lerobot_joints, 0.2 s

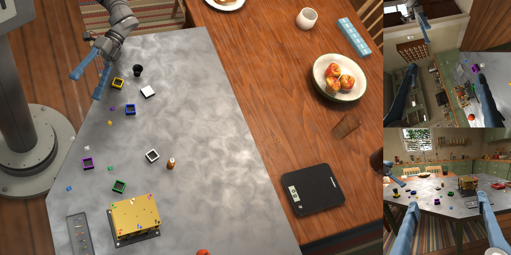R joints -11 29 25 124 124 -75 143, 455 -263 1031, 60 80 -7, 80 -59 11, 124. L joints 2 41 -1 136 109 -70 56, 413 113 1040, 35 -89 -28, 25 38 -89, 124. Camera 1018 -312 2192, -22 44 -87, 69 70 18
{"right_j1.pos": -10.7, "right_j2.pos": 28.6, "right_j3.pos": 25.5, "right_j4.pos": 124.2, "right_j5.pos": 124.3, "right_j6.pos": -75.3, "right_j7.pos": 142.5, "right_grip.pos": 100, "left_j1.pos": 1.6, "left_j2.pos": 40.8, "left_j3.pos": -0.5, "left_j4.pos": 136.4, "left_j5.pos": 109.2, "left_j6.pos": -70.4, "left_j7.pos": 55.8, "left_grip.pos": 100}

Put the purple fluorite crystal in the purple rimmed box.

{"right_j1.pos": -10.8, "right_j2.pos": 28.6, "right_j3.pos": 25.5, "right_j4.pos": 124.2, "right_j5.pos": 124.4, "right_j6.pos": -75.4, "right_j7.pos": 142.5, "right_grip.pos": 100, "left_j1.pos": 14.1, "left_j2.pos": 42.8, "left_j3.pos": -12.7, "left_j4.pos": 136.6, "left_j5.pos": 109.3, "left_j6.pos": -80.3, "left_j7.pos": 34.4, "left_grip.pos": 100}
